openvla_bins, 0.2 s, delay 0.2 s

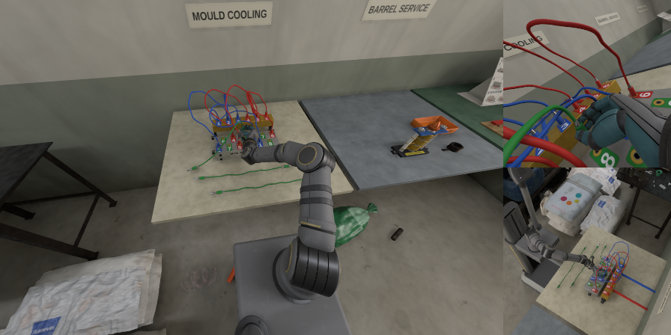R -44 -202 877, -63 -48 61, 77 -50 40, 8, tips 12 29 104, 20 50 105, 5 50 104. Base. Head -9 52. Camera 675, 0 -62 -78

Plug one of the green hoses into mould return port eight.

128 130 131 128 128 128 0 128 128 128 128 128 128 128 128 128 128 128 128 128 128
